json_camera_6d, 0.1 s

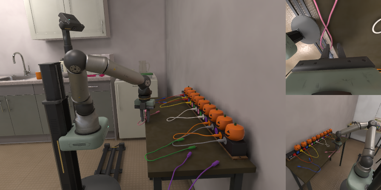R 15 144 1006, 4 96 26, 96 3 -28, 24. Base. Camera 418, -5 -96 -26
{"arm": {"position": [0.015, 0.144, 1.006], "rotation": [0.279, -0.264, 0.923, 0.959, 0.035, -0.280], "gripper": 0.024}, "base": [0.000, 0.000, 0.000]}

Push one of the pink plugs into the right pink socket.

{"arm": {"position": [0.014, 0.118, 0.999], "rotation": [0.280, -0.264, 0.923, 0.959, 0.034, -0.281], "gripper": 0.024}, "base": [0.000, 0.000, 0.000]}
